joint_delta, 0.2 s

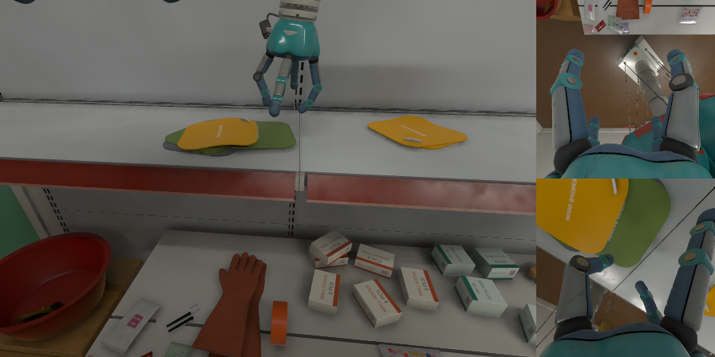R joints 75 76 -80 95 -83 72 -3, 493 -380 1056, 9 7 -99, -79 -60 -11, 47, tips 0 -30 123, 96 0 108, 0 30 123, -96 0 108. L joints 142 17 -113 88 -30 61 -21, 348 -67 1201, 0 0 -100, 0 -100 0, 126, tips 0 73 123, 73 0 123, 0 -73 123, -73 0 123. Torso joints 560. Camera 146 -57 1179, 67 -55 -50, -63 -77 0

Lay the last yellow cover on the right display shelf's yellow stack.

R527417484443492509530501t500500500i500500500m500500500r500500500 L499499499501500498500500 T501
